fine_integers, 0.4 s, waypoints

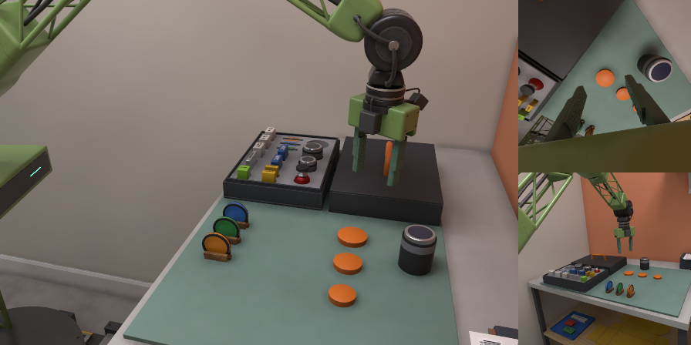R 996 -126 959, -1 1 -100, 71 -71 -1, 66. Base. Camera 834 -883 1332, -6 90 -44, 100 6 -1
99635,-12601,95927,-28951,-11975,73,6584,0,0,0

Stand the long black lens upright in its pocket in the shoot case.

105469,-21681,93633,-30004,-9202,-68,7159,-1,-18,0
